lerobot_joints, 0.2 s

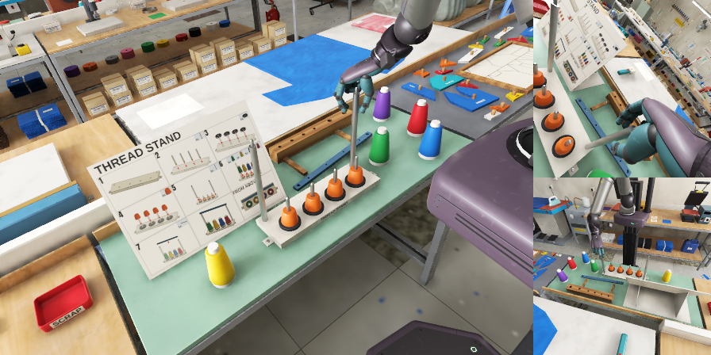R joints -5 41 -22 112 -87 -38 52, 528 -8 220, 1 -1 -100, 81 59 0, 29, tips 15 25 124, 24 69 125, 6 69 125, -10 40 66, -21 39 60. Torso joints 844. Base. Camera -110 528 690, 71 -29 -64, -46 -88 -11
{"j1.pos": -5.1, "j2.pos": 41.0, "j3.pos": -21.6, "j4.pos": 111.8, "j5.pos": -86.7, "j6.pos": -38.3, "j7.pos": 52.5, "grip.pos": 31, "thumb_x.pos": 15.2, "thumb_y.pos": 24.9, "thumb_z.pos": 124.4, "index_x.pos": 24.0, "index_y.pos": 69.2, "index_z.pos": 125.3, "middle_x.pos": 6.2, "middle_y.pos": 69.4, "middle_z.pos": 124.9, "ring_x.pos": -9.7, "ring_y.pos": 40.3, "ring_z.pos": 65.9, "little_x.pos": -21.4, "little_y.pos": 39.2, "little_z.pos": 59.6, "t1.pos": 844.5, "forward.pos": 0.0, "left.pos": 0.0, "turn_left.pos": 0.0}

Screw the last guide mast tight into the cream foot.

{"j1.pos": -1.0, "j2.pos": 47.2, "j3.pos": -22.0, "j4.pos": 98.3, "j5.pos": -111.5, "j6.pos": -58.8, "j7.pos": 45.5, "grip.pos": 30, "thumb_x.pos": 15.4, "thumb_y.pos": 25.0, "thumb_z.pos": 124.5, "index_x.pos": 24.0, "index_y.pos": 69.7, "index_z.pos": 125.3, "middle_x.pos": 6.2, "middle_y.pos": 69.4, "middle_z.pos": 124.9, "ring_x.pos": -9.7, "ring_y.pos": 40.3, "ring_z.pos": 65.5, "little_x.pos": -20.7, "little_y.pos": 39.2, "little_z.pos": 58.9, "t1.pos": 844.5, "forward.pos": 0.0, "left.pos": 0.1, "turn_left.pos": 0.0}
